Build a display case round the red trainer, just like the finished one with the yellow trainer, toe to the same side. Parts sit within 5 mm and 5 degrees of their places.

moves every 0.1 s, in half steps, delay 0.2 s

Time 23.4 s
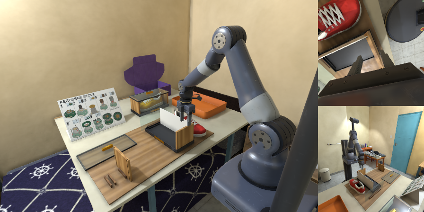C524 R532632474500600500550500413058e564514420

R517500583500568500500
R517498583500568500500
R517498580503568500500
R519500582503568500500
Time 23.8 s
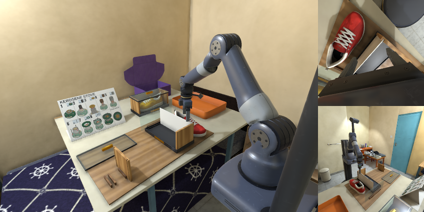C524 R536632492500600499502499400094e565521430

R519498582500566500500
R517500580500566500500
R514512572503562500500
R513522559503550500500
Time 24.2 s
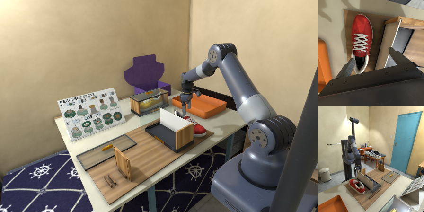C524 R539632510500600499452499412102e566530440

R508524538500532500500
R505522518500516500500
R503512506
R501502501
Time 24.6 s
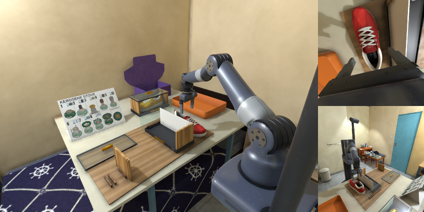C524 R541637521500600499427500432102e567542448

hold
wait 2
R501500499500502500500
R501502499
R501514501
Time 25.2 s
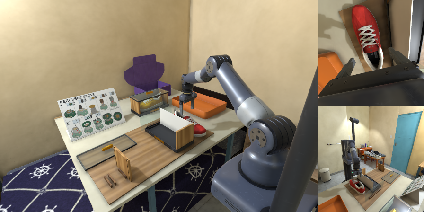C524 R541638522500600500426500433102e567544449

R500532503
R503554503
R501568501500502500500
R501570501
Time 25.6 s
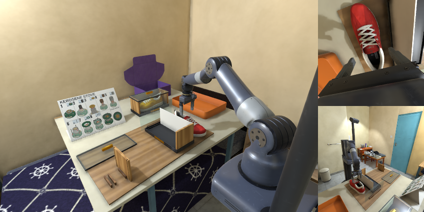C524 R541642523500600500425500433102e566546450

R500562500
R501540499
R501518499
R501506499
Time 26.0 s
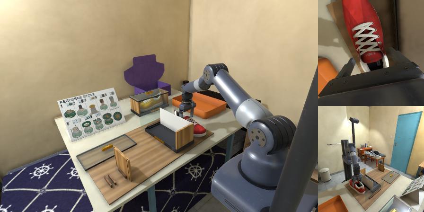C524 R541657523500600499425500434102e565555454

hold
R500498497
R500498497501500501472
hold
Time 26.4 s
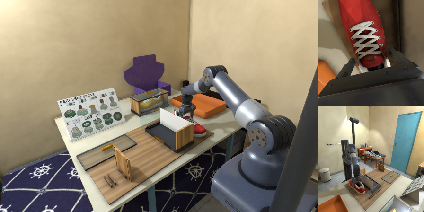C524 R542660523500600500425500434102e565557454

R501498499500500500500
hold
hold
hold
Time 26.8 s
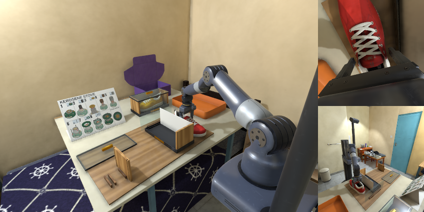C524 R541659523500600500425500434102e565556454

hold
R503498500
hold
R501498499500500500492
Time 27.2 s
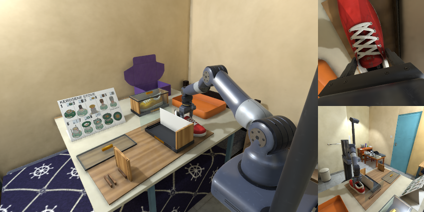C524 R541659523500600500425500434081e565556454

hold
hold
R501498499500500500505
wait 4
R501492499
R501480499
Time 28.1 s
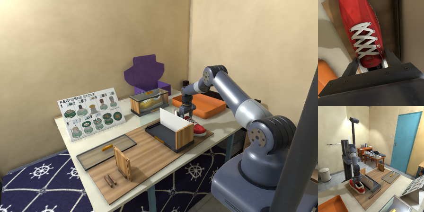C524 R541659523500600500425500434077e565556454

R500450497
R500424494
R498398493
R500388492500498500500
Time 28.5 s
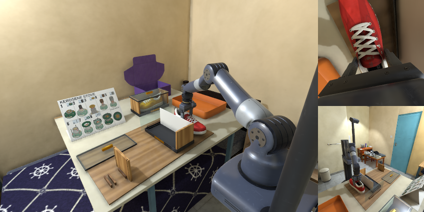C524 R541652523500600500425500434077e566553453

R500384492500488500500
R500392492500474500500
R498410493500456500500
R498438493500440500500
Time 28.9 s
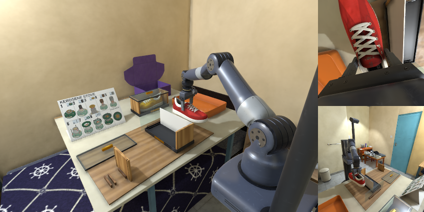C524 R541629521500600500430500429077e567540447

R500466494500432500500
R501484493500428500500
R500496492500426500500
R500498492500426500500
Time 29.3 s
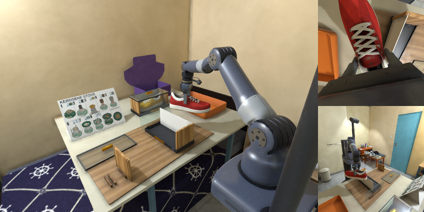C524 R541618520500600500469500405077e568534443

R500496492500426500500
R498496493500428500500
R498496493500428500500
R500498492500426500500
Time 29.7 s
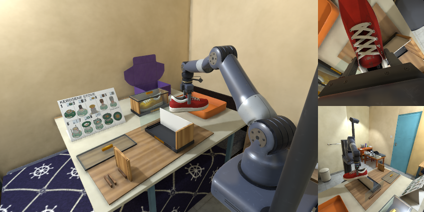C524 R540617519500600500525500403077e568533442

R500498492500426500500
R498498493500428500500
R500496494500434500500
R500496494500444500500
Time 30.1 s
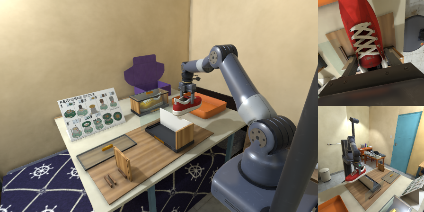C524 R540618518500600500572500431077e568532442

R501496496500464500500
R501496496500482500500
R503496497500492500500
R501496499
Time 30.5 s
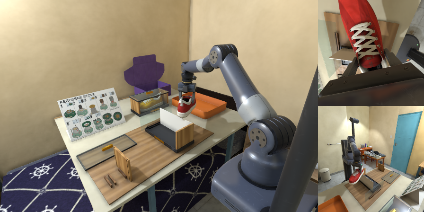C524 R540618517500600500592500461077e568531441

hold
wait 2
R504498496500496500500
R508498491500488500500
R519496483500470500500
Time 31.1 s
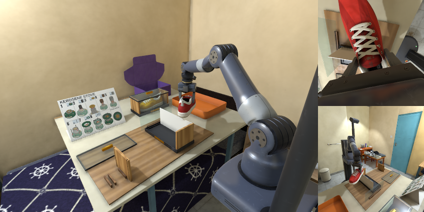C524 R540618517500600500593500463077e568531441

R531496474500452500500
R539498465500440500500
R544498459500430500500
R546498458500426500500
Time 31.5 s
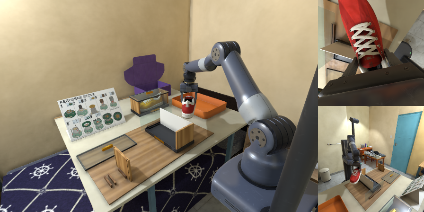C524 R544618514500600500599500484077e570528439

R544498459500428500500
R542498465499436499500
R535498470499446499500
R522498480500464500500
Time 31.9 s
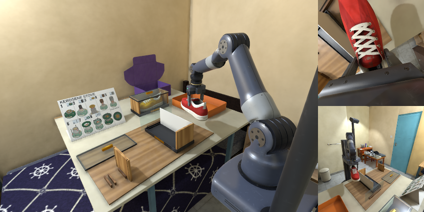C524 R553618505500600500592500538077e575520432

R511496488500482500500
R506496494
hold
hold
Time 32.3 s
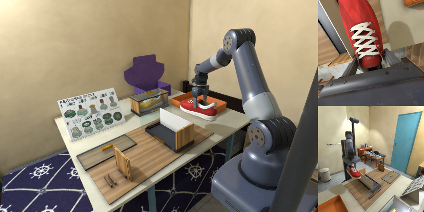C524 R559618501500600499578500563077e578517430

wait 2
R493488499
R480478498
R453470494
R426470490
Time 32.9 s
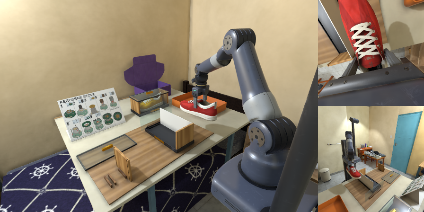C524 R558618501500600499577500563077e578516429

R401478488501498501500
R389490488
R384496488
R382498490
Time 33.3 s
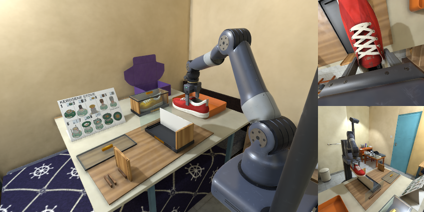C524 R543612499500600500577500564077e571517427

R394506490
R415518491
R446540493
R473562496
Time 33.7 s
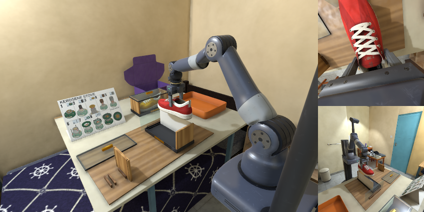C524 R518613497500600500577500564077e559523429

R490578499
R500586500
R503588500
R503586500
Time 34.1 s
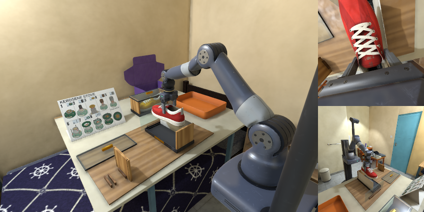C524 R509626496500600500577500564077e553530432

R501578499
R501568499
R501552499
R503536500
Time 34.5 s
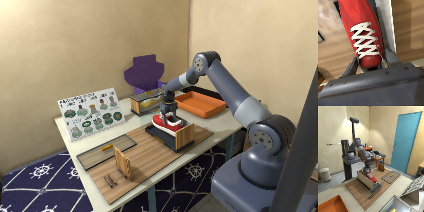C524 R509645496500600500577500564077e549539437

R503522500
R501510499
R501502499
hold
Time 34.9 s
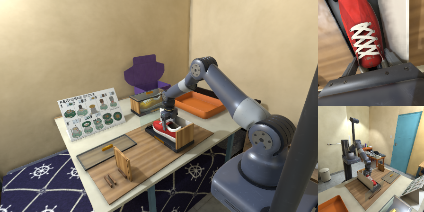C524 R509655496500600500577500564077e548544440

hold
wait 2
R501498499500500500512
hold
hold
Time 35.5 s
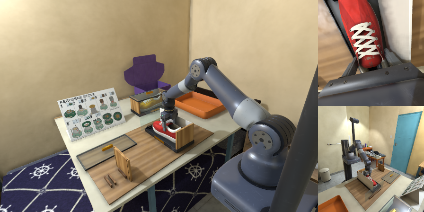C524 R509656496500600500577500564077e548544440

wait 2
R501498499
R501494499
R501486499
R501468499
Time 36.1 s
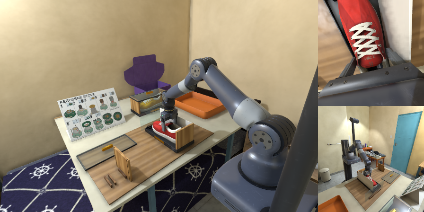C524 R509656496500600500577500564089e547544440

R501448499
R503432500
R501422499
R501418499
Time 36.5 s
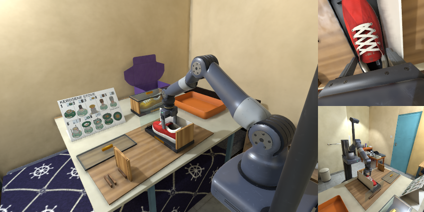C524 R509649496500600500577500564089e549540438

R503426497
R504442498
R503460500
R500480500
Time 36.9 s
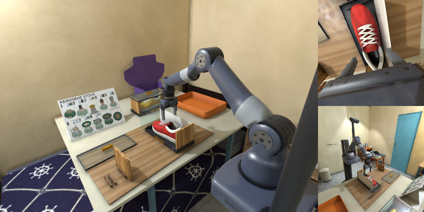C524 R509633496500600500577500564089e552532434

R501492499
hold
hold
hold
